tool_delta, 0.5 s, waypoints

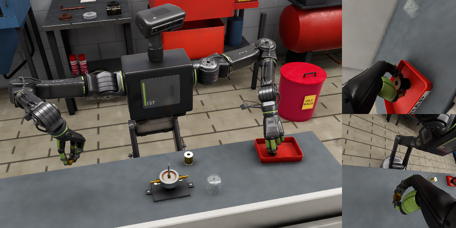R -386 794 809, -9 94 -34, 42 34 84, 17, tips 15 30 124, 24 62 125, 7 62 125, -10 43 56, -22 42 51. L 391 929 988, 30 95 -6, 21 -1 98, 28, tips 15 -24 124, 24 -67 125, 6 -67 125, -10 -43 56, -22 -42 51. Base. Camera 967, -2 60 80, 100 4 0

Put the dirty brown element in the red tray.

R500500500500500500485t502518494i498489496m500491496r500500500l500500501 L496500489500500499523t500512500i500487500m500487500r500501504l500502502
